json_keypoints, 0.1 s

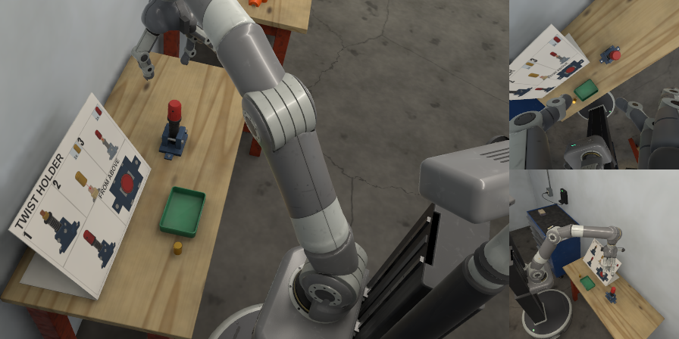R 580 -246 1212, 0 1 -100, -45 -90 -1, 77, tips 0 -52 176, 30 119 162, 0 49 178, -30 125 157. Base. Camera 172 522 1917, 12 -63 -77, -92 -37 15
{"arm": {"points": [579.9, -246.9, 1332.4, 601.3, -202.7, 1212.7, 558.1, -289.4, 1212.1], "thumb": [0.0, -51.5, 175.8], "index": [30.3, 119.0, 162.0], "middle": [0.0, 48.7, 178.4], "ring": [-30.3, 124.8, 156.7]}, "base": [0.0, 0.0, 0.000]}

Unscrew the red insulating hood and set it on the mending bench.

{"arm": {"points": [583.6, -266.7, 1314.3, 621.7, -236.7, 1194.3, 546.0, -297.0, 1194.3], "thumb": [0.0, -50.9, 175.8], "index": [30.3, 122.0, 159.0], "middle": [0.0, 49.2, 178.5], "ring": [-30.3, 124.2, 156.4]}, "base": [-0.1, 0.0, 0.000]}
